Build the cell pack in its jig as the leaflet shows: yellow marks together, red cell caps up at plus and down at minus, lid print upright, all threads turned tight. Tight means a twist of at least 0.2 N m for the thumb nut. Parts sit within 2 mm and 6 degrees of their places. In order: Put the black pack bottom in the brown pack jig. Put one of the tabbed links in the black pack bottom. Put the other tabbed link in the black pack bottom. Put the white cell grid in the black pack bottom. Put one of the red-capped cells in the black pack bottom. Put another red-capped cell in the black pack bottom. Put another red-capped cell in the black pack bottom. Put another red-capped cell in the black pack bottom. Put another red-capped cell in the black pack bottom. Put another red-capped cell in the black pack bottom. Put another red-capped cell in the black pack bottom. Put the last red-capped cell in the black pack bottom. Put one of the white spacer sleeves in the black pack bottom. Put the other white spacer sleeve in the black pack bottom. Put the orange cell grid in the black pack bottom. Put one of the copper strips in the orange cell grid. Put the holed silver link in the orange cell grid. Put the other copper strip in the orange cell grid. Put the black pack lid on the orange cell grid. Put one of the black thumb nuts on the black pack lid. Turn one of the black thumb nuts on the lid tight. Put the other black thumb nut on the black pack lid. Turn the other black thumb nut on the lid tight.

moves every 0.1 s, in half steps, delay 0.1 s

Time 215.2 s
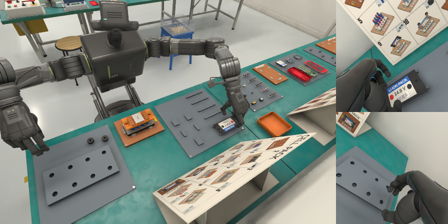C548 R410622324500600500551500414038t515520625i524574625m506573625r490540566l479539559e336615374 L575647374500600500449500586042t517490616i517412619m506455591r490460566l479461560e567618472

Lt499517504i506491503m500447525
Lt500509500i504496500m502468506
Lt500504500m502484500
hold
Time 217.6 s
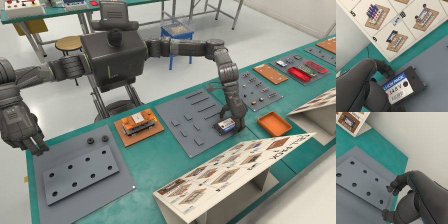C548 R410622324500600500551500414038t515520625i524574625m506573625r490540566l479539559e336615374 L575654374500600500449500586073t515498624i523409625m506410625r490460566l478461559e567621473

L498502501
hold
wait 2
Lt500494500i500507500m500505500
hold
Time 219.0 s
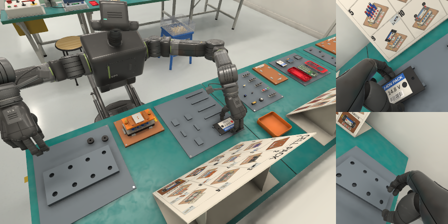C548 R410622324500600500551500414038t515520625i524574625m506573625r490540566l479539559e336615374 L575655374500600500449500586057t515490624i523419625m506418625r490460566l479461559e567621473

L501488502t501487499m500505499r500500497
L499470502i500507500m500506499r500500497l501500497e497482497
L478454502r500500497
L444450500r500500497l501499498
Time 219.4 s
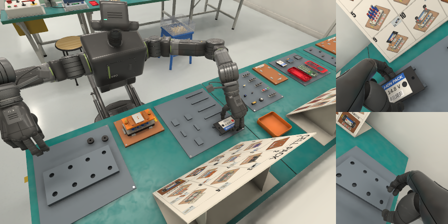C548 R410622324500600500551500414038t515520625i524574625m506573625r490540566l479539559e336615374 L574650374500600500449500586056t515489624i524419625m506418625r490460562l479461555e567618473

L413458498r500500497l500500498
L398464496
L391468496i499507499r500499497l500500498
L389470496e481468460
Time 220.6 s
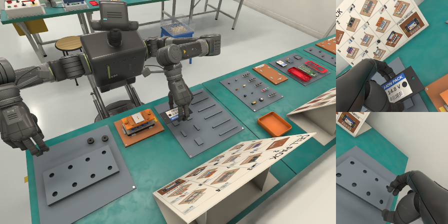C548 R409622324500600500551500414038t515520625i524574625m506573625r490540566l479539559e336615374 L512634371500600500449500586056t515489624i524419625m506419625r490458556l478459551e555603451

L389486496
L389490496e433470441
L394496497
L404502498500498500500
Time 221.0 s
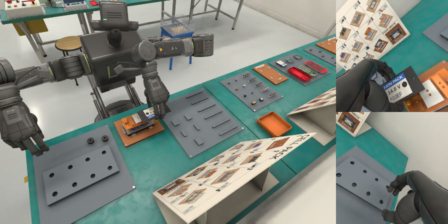C548 R409622324500600500551500414038t515520625i524574625m506573625r490540566l479539559e337615374 L487632369500600500449500586056t515489624i524419625m506419625r490458556l478459551e540596436

L428510501
L452518500
L475518500
L492510502
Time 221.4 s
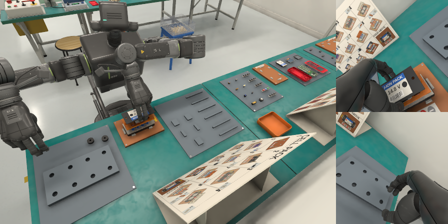C548 R409622324500600500551500414038t515520625i524574625m506573625r490540566l479539559e337615374 L476635369500600500448500586056t515489624i524419625m506419625r490458556l478459551e533595431

L499502502
hold
hold
L501502502499500502500
L502506501
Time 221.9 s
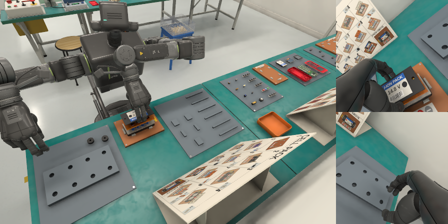C548 R409622324500600500551500414038t515520625i524574625m506573625r490540566l479539559e337615374 L476636369500600500448500586056t515489624i524419625m506419625r490458556l478459551e532596430

L503506503499498502500
L501504504
L501502502498500501500
L500502500
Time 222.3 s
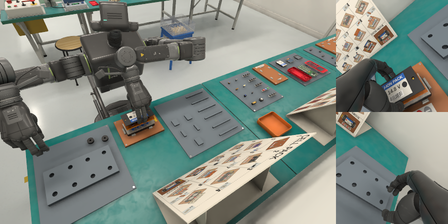C548 R409622324500600500551500414038t515520625i524574625m506573625r490540566l479539559e337615374 L476638369499600499448500585056t515489624i524419625m506419625r490458556l478459551e533597430

L501500502
L499500504
L499500504
L501500502
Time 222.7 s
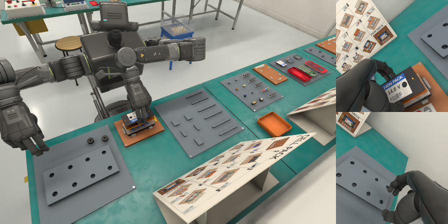C548 R410622324500600500551500414038t515520625i524574625m506573625r490540566l479539559e337615374 L476638369499600499448500585056t515489624i524419625m506419625r490458556l478459551e533597430

hold
L499498504
L499498504
L501498502
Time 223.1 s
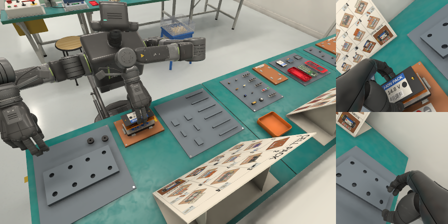C548 R409622324500600500551500414038t515520625i524574625m506573625r490540566l479539559e337615374 L476639369499600499448500585056t515489624i524419625m506419625r490458556l478459551e533597430

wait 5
L501498504
hold
hold
hold
L501502502
L501508502
L501510504
L501506504
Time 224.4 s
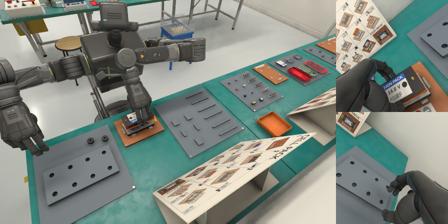C548 R409622324500600500551500414038t515520625i524574625m506573625r490540566l479539559e337615374 L476640369499600499448500585056t515489624i524419625m506419625r490458556l478459551e533598429

hold
L501500502
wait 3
Lt501494500i500503500m500503500
Lt500499500i500500501m500501500
Lt500501500i500499500m500499500
Lt500501500i500499500m500498500
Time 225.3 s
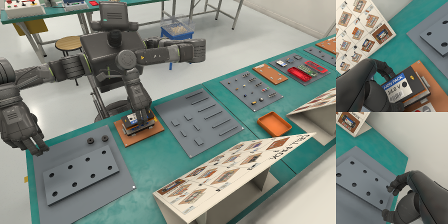C548 R409622324500600500551500414038t515520625i524574625m506573625r490540566l479539559e337615374 L476641369499600499448500585059t515491624i524418625m506417625r490458556l478459551e533598429

Lt500502500i500498500m500498500
Lt500503500i500497500m500497500
Lt500507500i500492500m500493500r500500503l500500502
Lt500505500r500501504l500501503
Lr500502507l501502506
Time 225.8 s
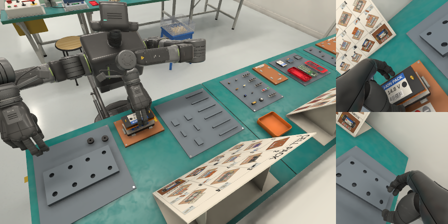C548 R409622324500600500551500414038t515520625i524574625m506573625r490540566l479539559e337615374 L476641369499600499448500585071t515497624i524410626m506411625r490458559l478459553e533599429

Lm500498500l500501503
R511502511 L503488503r500500504l500500502
R532510527 L508472506r500500502l500500502
R553522544e513490493 L527460518r500500502e516480523
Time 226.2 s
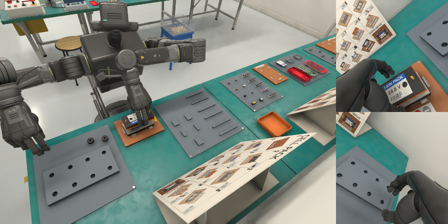C548 R412623326500600500551500414038t515520625i524574625m506573625r490540566l479539559e337615374 L476639369499600499448500585073t515498624i524409626m507409625r490460564l478460557e534598430

R568536554 L557462537e543484546
R574544561 L582468551500500500500r500500501l501500501
R576550561 L592476556l501500501
R576550559 L594476558
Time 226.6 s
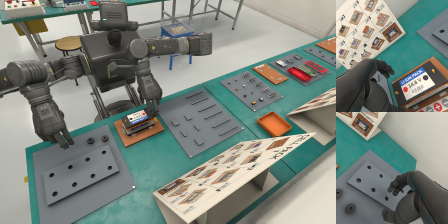C548 R424630336500600500551500414038t515520625i524574625m506573625r490540566l479539559e340613372 L488633376499600498448501585074t515498624i524409626m507409625r490460566l479460558e541596438

R574552559 L594478558l500501501
R566550555e543486474 L596480559502500499500e561516589
R556546547 L596482559e554514593
R545536538 L596480559
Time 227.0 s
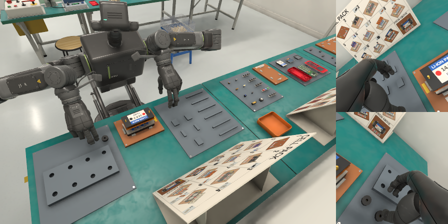C548 R439642348500600500551500414038t515520625i524574625m506573625r490540566l479539559e349611366 L510629389499600499448500586074t515498624i524409626m507409625r490460566l479461559e557599459

R532530529 L594480558
R519520516 L596484557501502498500
R508510508 L594484558
L594484560
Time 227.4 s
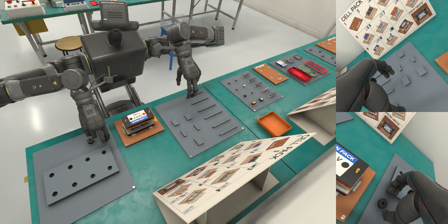C548 R444647351500600500551500414038t515520625i524574625m506573625r490540566l479539559e353611363 L526626399499600499449500586074t515498624i524409626m507409625r490460566l479461559e564604473

L594484560
L596486559e509528587
L596486557
L594486558
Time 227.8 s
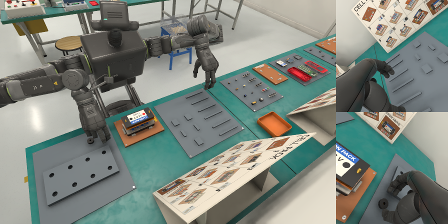C548 R444647351500600500551500414038t515520625i524574625m506573625r490540566l479539559e353611363 L546624410499600500449500586074t515498624i524409626m507409625r490460566l479461559e567610492

L594486558
L589490553
L579492547
L562494539
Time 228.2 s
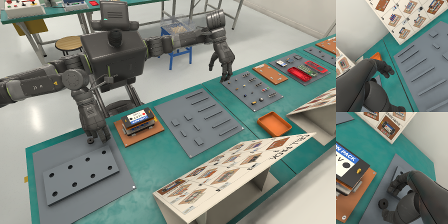C548 R444647351500600500551500414038t515520625i524574625m506573625r490540566l479539559e353611363 L564622421499600500449500586074t515498624i524409626m507409625r490460566l479461559e567616505

L545498529
L528500519
hold
hold
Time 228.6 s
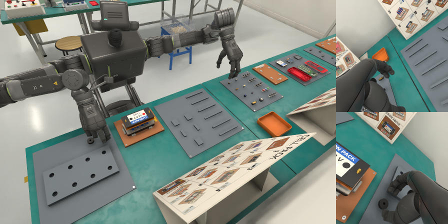C548 R444647351500600500551500414038t515520625i524574625m506573625r490540566l479539559e353611363 L573622427499600500449500586074t515498624i524409626m507409625r490460566l479461559e566619511

hold
hold
hold
R496498501
R496498499 L496496499
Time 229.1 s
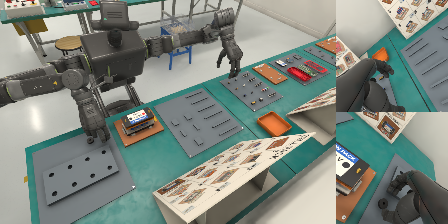C548 R444647351500600500551500414038t515520625i524574625m506573625r490540566l479539559e353611363 L573622427500600500449500586074t515498624i524409626m507409625r490460566l479461559e566619511

hold
hold
hold
R499510502
R499522502
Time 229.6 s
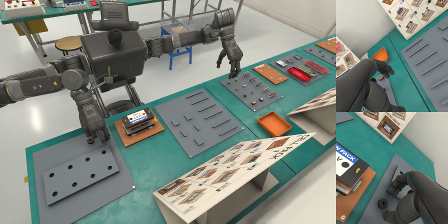C548 R444647351500600500551500414038t515520625i524574625m506573625r490540566l479539559e353611363 L573622426500600500449500586074t515498624i524409626m507409625r490460566l479461559e566619511

R498528501
R498524501
R499520502
R499518502
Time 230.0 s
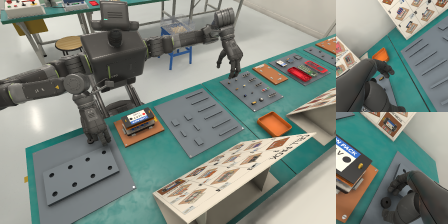C548 R444652351500600500551500414038t515520625i524574625m506573625r490540566l479539559e352614363 L573622426500600500449500586074t515498624i524409626m507409625r490460566l479461559e566619511

hold
hold
Rm500502501
hold
